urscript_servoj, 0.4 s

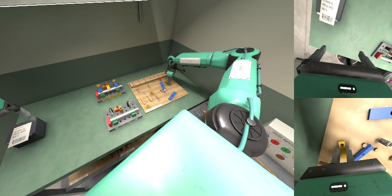R joints 102 80 -121 85 -87 71 -17, 511 -638 894, 0 -1 -100, -36 93 -1, 19. L joints 98 48 -87 105 -83 97 -123, 567 237 1093, 0 0 -100, 0 -100 0, 110. Torso joints 656. Base. Head -40 48. Camera 116 -52 1444, 51 -43 -75, -64 -77 0
servoj([1.7806, 1.3957, -2.1108, 1.4895, -1.5137, 1.2429, -0.2976]) # right
rq_move(211) # right
servoj([1.7087, 0.8455, -1.5208, 1.8354, -1.4429, 1.6932, -2.1413]) # left
rq_move(0) # left
set_torso([0.656])
set_base([0.000, 0.000, 0.0000])
set_head([-0.6949, 0.8428])

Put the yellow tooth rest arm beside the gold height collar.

servoj([1.8813, 1.4375, -2.0127, 1.5961, -1.5408, 1.4352, -0.2937]) # right
rq_move(255) # right
set_base([0.000, 0.000, 0.0003])
